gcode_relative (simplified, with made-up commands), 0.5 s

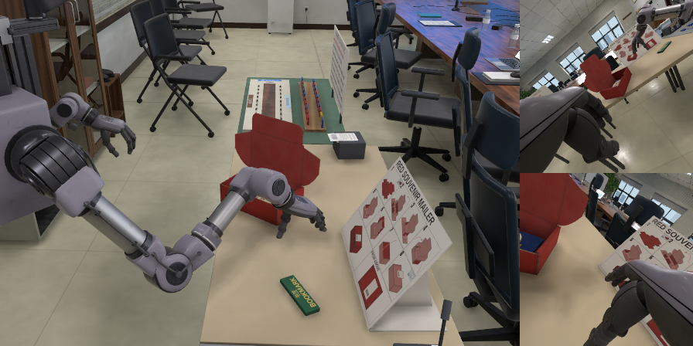R 595 -414 881, 7 5 -100, 95 -32 5, 96, tips 16 -12 123, 26 106 124, 5 107 126, -16 106 122, -39 99 105. L 462 242 950, 17 -19 -97, -68 68 -26, 32, tips 15 -23 125, 23 -70 125, 5 -70 125, -13 -71 122, -33 -71 109. Base. Camera -313 -1092 1664, 65 59 -47, 68 -74 1

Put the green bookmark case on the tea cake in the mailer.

T1 G91 G1 X-76.6 Y-76.3 Z-17.7 A-1.5 B1.5 C-3.3 S96.0
T2 G91 G1 X0.0 Y0.0 Z0.0 A0.0 B0.0 C0.0 S32.2
